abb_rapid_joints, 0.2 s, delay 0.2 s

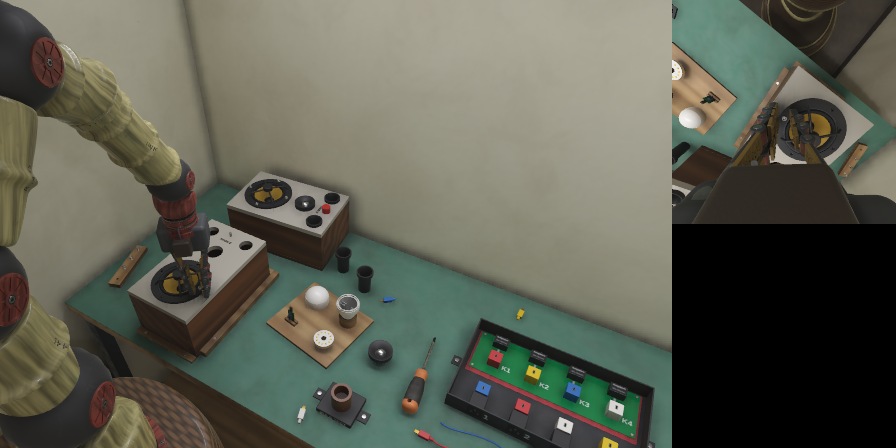R joints -29 -6 44 110 0 33 166, 385 197 155, 0 0 -100, -69 72 0, 18. Torso joints 272. Base. Camera -30 -477 954, 61 45 -65, 59 -81 0
MoveAbsJ [-29.2,-6.4,43.7,109.9,-0.3,32.8,165.7], vmax, fine, tool0;
g_MoveTo 18.2;
Set_torso [272.0];
Set_base [0.0,0.0,0.0];

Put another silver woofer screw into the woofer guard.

MoveAbsJ [-31.3,-14.1,44.0,115.0,-0.7,25.4,149.5], vmax, fine, tool0;
g_MoveTo 18.3;
Set_torso [269.5];
